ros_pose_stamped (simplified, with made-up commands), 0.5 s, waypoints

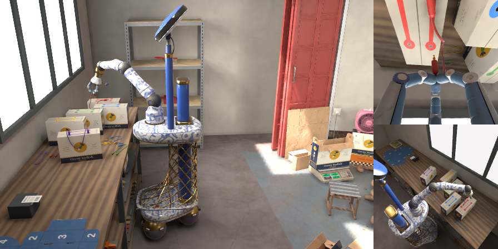R 593 -358 267, 39 4 -92, 38 90 20, 0, tips 0 -7 133, 8 5 134, -6 3 134. Base. Camera -38 2438 1039, -6 -93 -36, -100 6 -1
pose: {position: {x: 0.5934, y: -0.3583, z: 0.2668}, orientation: {x: 0.212, y: 0.957, z: 0.063, w: 0.189}}
gripper: {position: 0.0000}
thumb: {thumb_x: 0.0000, thumb_y: -0.0073, thumb_z: 0.1326}
index: {index_x: 0.0084, index_y: 0.0047, index_z: 0.1337}
middle: {middle_x: -0.0062, middle_y: 0.0034, middle_z: 0.1342}
base: {forward: 0.0000, left: 0.0000, turn_left: 0.000}

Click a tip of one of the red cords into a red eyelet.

thumb: {thumb_x: 0.0000, thumb_y: -0.0012, thumb_z: 0.1286}
index: {index_x: -0.0010, index_y: -0.0012, index_z: 0.1270}
middle: {middle_x: 0.0031, middle_y: -0.0016, middle_z: 0.1265}
base: {forward: 0.0001, left: -0.0001, turn_left: 0.000}
